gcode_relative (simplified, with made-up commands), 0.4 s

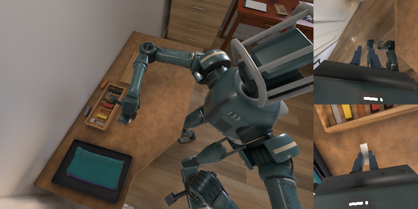R 514 -173 52, 19 -16 -97, -62 -79 1, 18. L 360 223 181, 0 0 -100, -18 -98 0, 24. Base. Camera 491 174 808, -20 -44 -88, -94 33 5

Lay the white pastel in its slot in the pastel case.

T1 G91 G1 X42.5 Y-17.8 Z23.2 A-0.2 B-0.5 C0.1 S15.9
